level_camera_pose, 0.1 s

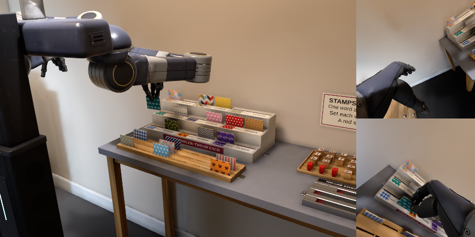R -124 383 1365, 10 99 4, 60 -10 79, 0, tips 15 39 125, 24 54 125, 6 53 126, -10 40 61, -21 40 56. L -537 269 1431, 0 100 0, -48 0 -88, 96, tips 15 12 123, 21 -106 124, 4 -106 125, -13 -107 122, -28 -104 102. Base. Camera 589, -2 33 94, 100 5 0
R469596591510599504560490579000t500500500i500500500m500500500r500500500l500500500 L366567608500600500452500412096t500500500i500500500m500500500r500500500l500500500 B500500500

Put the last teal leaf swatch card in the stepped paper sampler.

R472592603514599505560488579000t500504499i499499500m500498499
